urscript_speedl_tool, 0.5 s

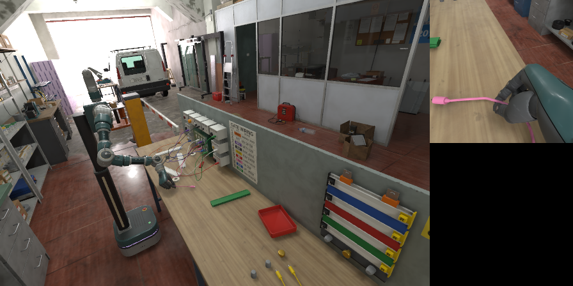R -377 867 1166, 59 81 -1, -7 4 -100, 0, tips 14 41 124, 17 52 125, 6 44 72, -10 40 64, -22 39 58. Base. Camera 1763, -5 44 90, 99 11 0

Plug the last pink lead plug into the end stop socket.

speedl(in_tool([0.000, 0.000, 0.000, 0.00, 0.00, 0.00]), a=5)
rq_move(221)
set_thumb([0.001, -0.016, 0.001])
set_index([-0.001, 0.018, 0.000])
set_middle([0.000, 0.000, 0.000])
set_ring([0.000, 0.000, 0.000])
set_little([0.002, 0.000, 0.003])
set_base([0.000, 0.000, 0.000])
